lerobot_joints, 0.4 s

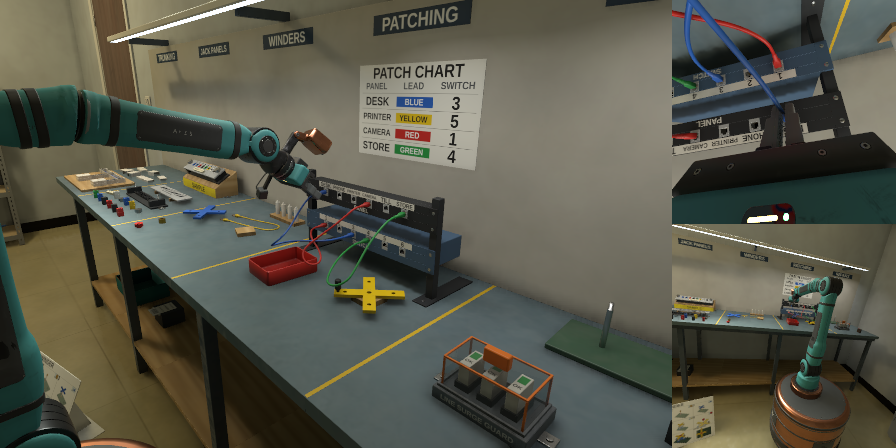R joints 42 -5 108 -4 28 4, 578 -482 1010, 54 -53 -65, 70 71 -1, 6. Base. Camera -507 -620 1284, 95 7 -31, 7 -100 0
{"j1.pos": 42.4, "j2.pos": -4.8, "j3.pos": 107.9, "j4.pos": -3.8, "j5.pos": 27.7, "j6.pos": 4.5, "grip.pos": 5, "forward.pos": 0.0, "left.pos": 0.0, "turn_left.pos": 0.0}

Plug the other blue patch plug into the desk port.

{"j1.pos": 42.4, "j2.pos": -5.3, "j3.pos": 108.7, "j4.pos": -3.9, "j5.pos": 26.4, "j6.pos": 4.7, "grip.pos": 0, "forward.pos": 0.5, "left.pos": -0.5, "turn_left.pos": 0.0}
